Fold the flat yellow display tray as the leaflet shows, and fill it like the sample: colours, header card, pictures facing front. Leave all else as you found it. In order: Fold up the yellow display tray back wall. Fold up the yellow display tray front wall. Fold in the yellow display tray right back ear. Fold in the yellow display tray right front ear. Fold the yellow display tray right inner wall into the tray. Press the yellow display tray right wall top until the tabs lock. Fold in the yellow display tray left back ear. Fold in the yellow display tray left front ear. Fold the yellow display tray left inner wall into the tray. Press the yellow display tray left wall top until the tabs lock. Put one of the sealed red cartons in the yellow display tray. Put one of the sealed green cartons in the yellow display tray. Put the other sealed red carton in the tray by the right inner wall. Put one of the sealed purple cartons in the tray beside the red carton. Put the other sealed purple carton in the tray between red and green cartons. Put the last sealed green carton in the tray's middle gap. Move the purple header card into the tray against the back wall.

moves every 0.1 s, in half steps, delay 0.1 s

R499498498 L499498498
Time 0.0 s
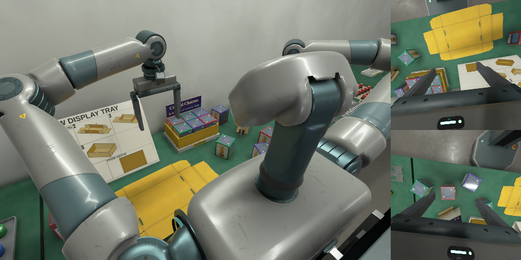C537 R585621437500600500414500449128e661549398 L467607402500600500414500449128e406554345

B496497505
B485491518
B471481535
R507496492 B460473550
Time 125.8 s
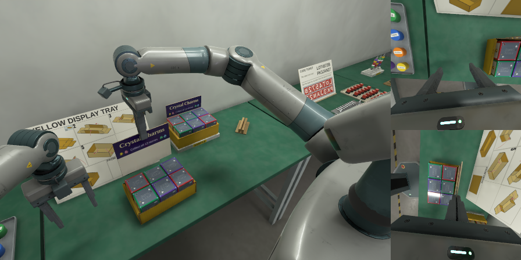C537 R454614390500600500442500582002e535558413 L413640333500600501572500569085e413563248

hold
hold
R506510501
R510520503
R510532503
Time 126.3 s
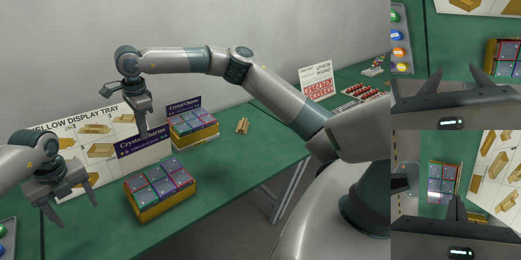C537 R454614390500600500442500582002e535558414 L413640333500600501572500569085e413563248

R507534499
R507528495
R509516492
R509510492
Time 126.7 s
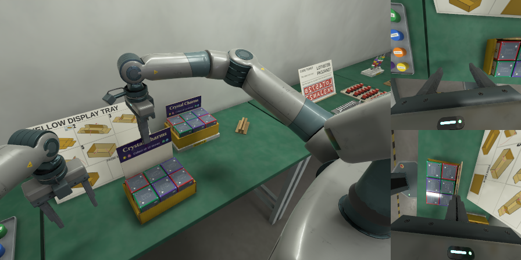C537 R455620391500600500442500582002e536561415 L413640333500600500572500569085e413563248

R507510495
R504522498
R502534501
R502552501
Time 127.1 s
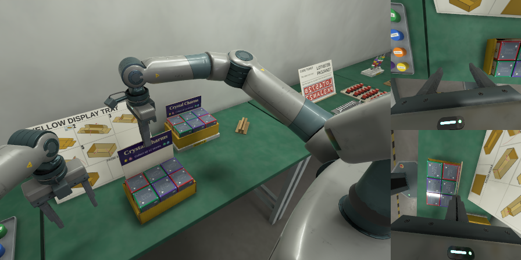C537 R456622389500600500442500582002e536562416 L413640333500600501572500569085e413563248

R503562502
R504566500
R503562499
R503546499e494526503
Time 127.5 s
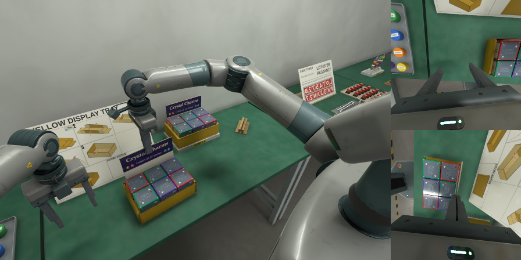C537 R456632390501600500442500582002e536567418 L413640333500600501572500569085e413563248

R503532499e495518502
R503516499e498504499
Re497504498
hold
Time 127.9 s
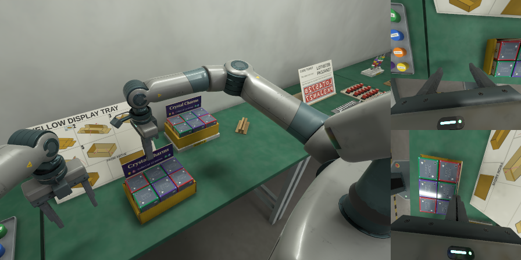C537 R456639390501600500442500582002e536570419 L413640333500600501572500569085e413563248

hold
hold
R503500499500500500522
hold
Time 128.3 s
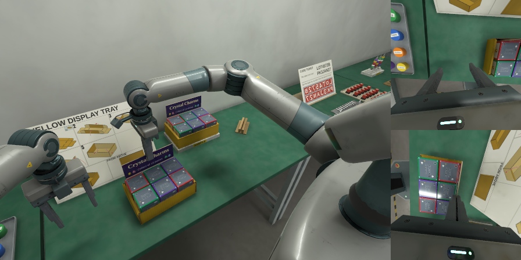C537 R456639390500600500442500582002e536570418 L413640333500600501572500569085e413563248

hold
hold
R504494500
R504474500
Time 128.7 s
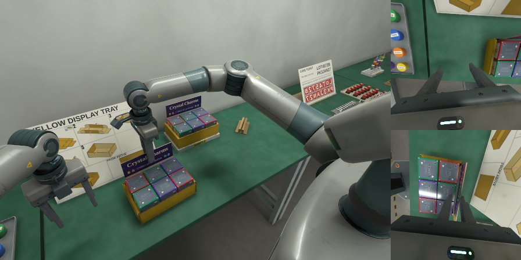C537 R456639389500600500442500582024e536570418 L413640333500600500572500569085e413563248

R504450500
R505420498
R515404494500500500510
R537404487
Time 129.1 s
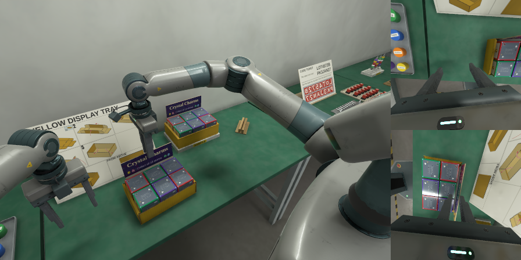C537 R456631389500600500442500582024e536567418 L413640333500600500572500569085e413563248

R566418477500500500511
R591440469
R610462464500500500511
R617474460
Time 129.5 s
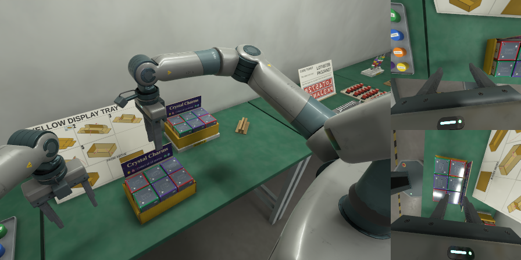C537 R466618386500600500442499582055e542559420 L413640333500600501572499569085e413563248

R615480459499500497511
R592484467
R566490477e534486513
R536496488e518492505
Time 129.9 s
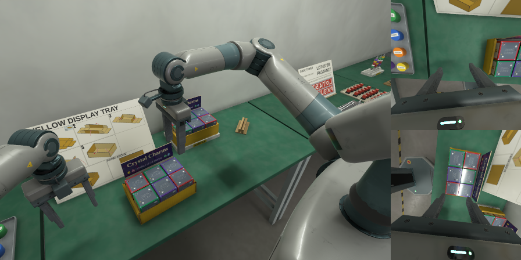C537 R484615380500600501442499582067e553555425 L413640333500600501572500569085e413563248

hold
hold
R504498498
hold
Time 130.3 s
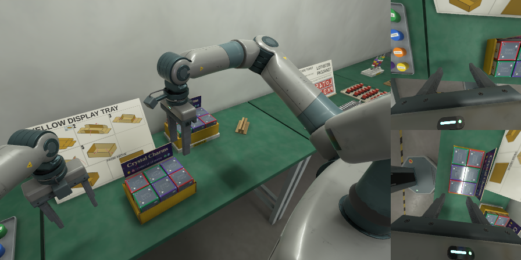C537 R486615379501600500442500582067e556553426 L413640333500600500572500569085e413563248

hold
hold
hold
hold
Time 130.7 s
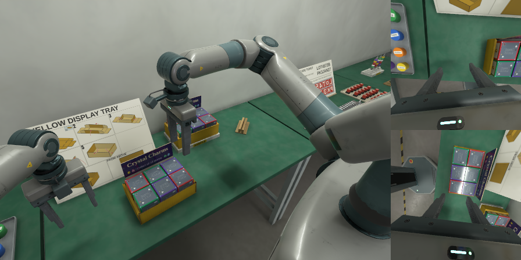C537 R486615378501600500442500582067e556553426 L413640333500600501572500569085e413563248

hold
hold
hold
hold
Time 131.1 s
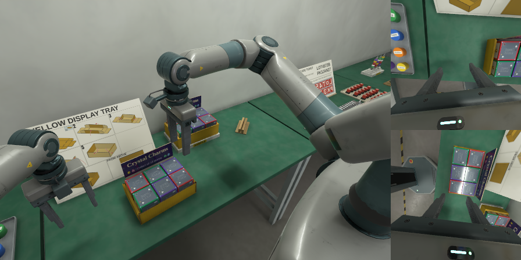C537 R486615378501600500442500582067e556553426 L413640333500600501572500569085e413563248

done
